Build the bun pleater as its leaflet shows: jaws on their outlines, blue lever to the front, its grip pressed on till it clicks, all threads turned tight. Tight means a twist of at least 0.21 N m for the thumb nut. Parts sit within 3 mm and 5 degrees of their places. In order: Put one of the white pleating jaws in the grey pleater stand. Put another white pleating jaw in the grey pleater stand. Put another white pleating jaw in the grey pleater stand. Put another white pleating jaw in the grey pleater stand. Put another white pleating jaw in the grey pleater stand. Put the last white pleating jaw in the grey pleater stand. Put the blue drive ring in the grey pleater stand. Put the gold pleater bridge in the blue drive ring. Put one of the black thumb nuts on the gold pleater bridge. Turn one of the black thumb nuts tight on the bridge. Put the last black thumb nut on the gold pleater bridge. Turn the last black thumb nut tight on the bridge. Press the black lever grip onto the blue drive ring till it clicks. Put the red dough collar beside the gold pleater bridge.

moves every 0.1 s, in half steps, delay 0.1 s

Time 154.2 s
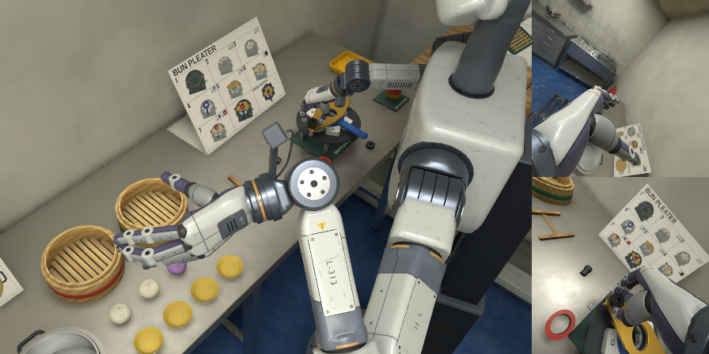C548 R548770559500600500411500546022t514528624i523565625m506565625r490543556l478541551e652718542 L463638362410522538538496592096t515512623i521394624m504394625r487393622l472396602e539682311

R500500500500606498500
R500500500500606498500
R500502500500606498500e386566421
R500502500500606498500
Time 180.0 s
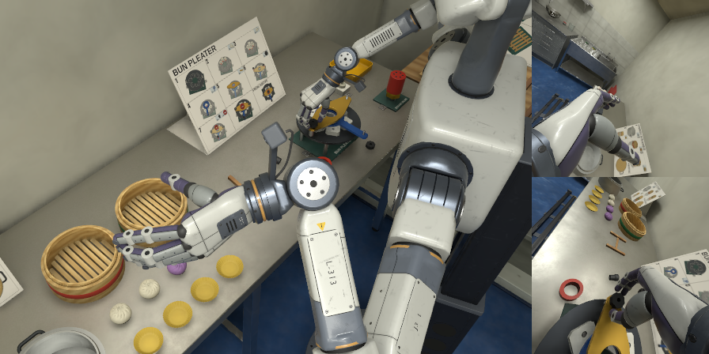C548 R548771559500600501415501447034t515522625i524571626m506571625r490540566l478539560e631673574 L463638362410522538538496592096t515512623i521394624m504394625r487393622l472396602e538682311

R500500500498400500500
R500500500500390500500
R500500500500386500500
R500500500500384498500e416538495
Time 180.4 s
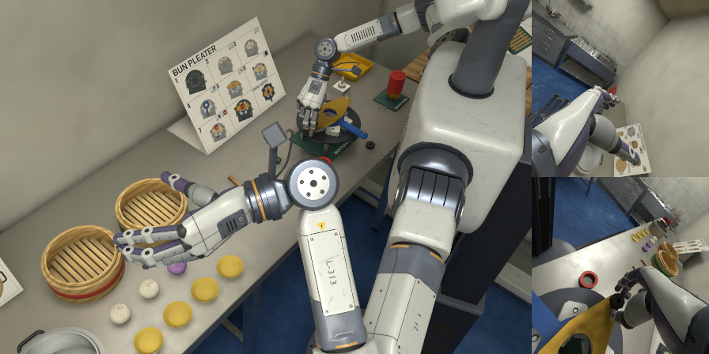C548 R548771559500600500467500405034t515522625i524571626m506571625r490540566l478539560e621682574 L463638362410522538538496592096t515512623i521394624m504394625r487393622l472396602e538682311

R500502500502384498500
R500502502502384498500
R502502502502384498500e426512491
R500500502502396498500t500506500i500494500m500495500
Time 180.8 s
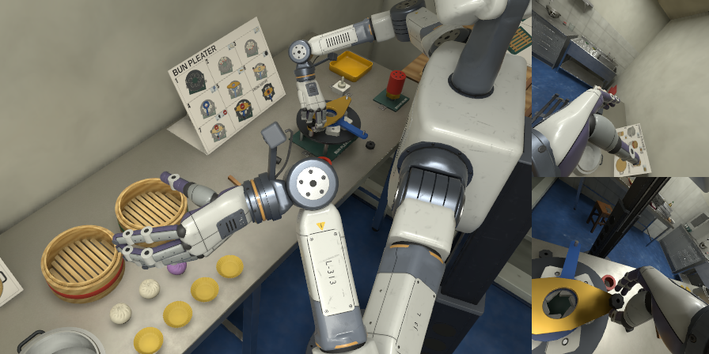C548 R548771559499600499546500411034t515522625i524571626m506571625r490540566l478539560e605689573 L462638362410522538538496592096t515512623i521394624m504394625r487393622l472396602e539682311

R500500502502434498500
R500500500502472498500i500494500m500495500
R502500502502492498500t500501500i500494500m500495500
Ri500498500m500495500
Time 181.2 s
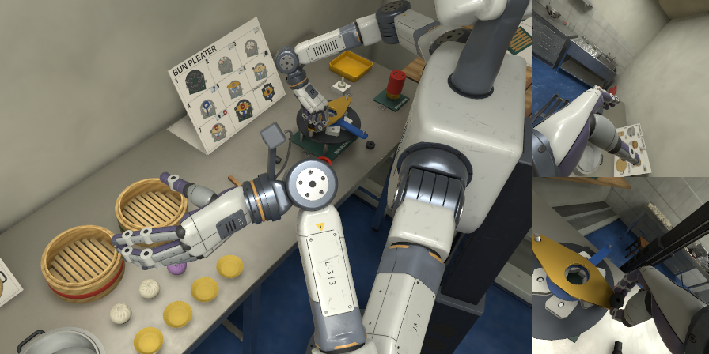C548 R548771559500600500583500444025t515526625i524566626m506567625r490540566l478539560e597690572 L462638361410522538538496592096t515512623i521394624m504394625r487393622l472396602e538682311

Rt500502499i500498499m500499499
Rt501508498i499497499m500498499
R500502502500502500500t501512497i499495498m500497498r500500497l501500497
R500502502500530500500
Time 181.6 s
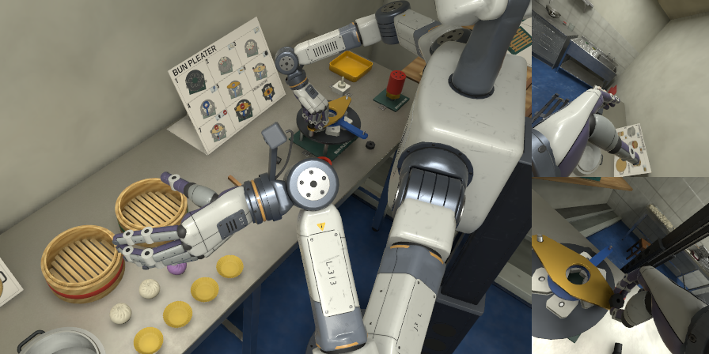C548 R548771559500600500584500445023t515527624i524565626m506565625r490540566l478539560e597690572 L462638362410522538538496592096t515512623i521394624m504394625r487393622l472396602e539682311

R500500500500570500500i499494498m500495498r500500497e533490508
R500500500500600502500t502510498r500500497l501501497
R500500500500608502500t502512497i499493498m500494498r500500497
R500500500500608500500t502513497
